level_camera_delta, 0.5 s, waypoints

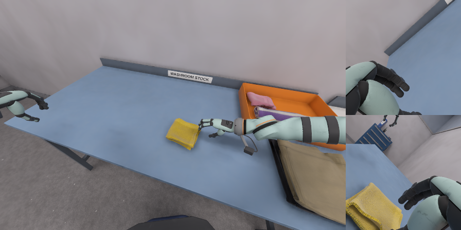R 151 408 290, -42 88 20, -80 -47 38, 45, tips 12 11 105, 18 68 105, 3 68 105. L -438 282 270, -2 98 17, 8 18 -98, 36, tips 13 -15 105, 17 -63 105, 3 -63 105. Base. Head -6 34. Camera 1295, 2 73 69, 100 -2 0

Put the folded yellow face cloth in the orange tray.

R463534517487505475506t500497499i500503500m500503500 L500500500500500500501t500500501i500500500m500500500 B500500500
